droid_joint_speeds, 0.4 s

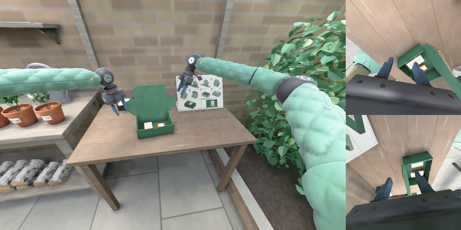R joints 95 39 -89 80 -68 81 -57, 919 -180 1037, -4 41 -91, -99 -10 0, 61. L joints 108 45 -110 101 -73 73 -84, 804 201 987, 0 -17 -99, 70 -70 12, 52. Torso joints 608. Base. Head -9 34. Camera 153 -12 1384, 81 -12 -57, -15 -99 0

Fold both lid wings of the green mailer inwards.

[0.00, -0.01, 0.00, -0.01, 0.00, 0.00, -0.01, 0.45, -0.01, 0.07, 0.06, -0.29, 0.33, -0.11, 0.94, 0.39, 0.000, 0.000, 0.000, 0.000, 0.00, 0.00]
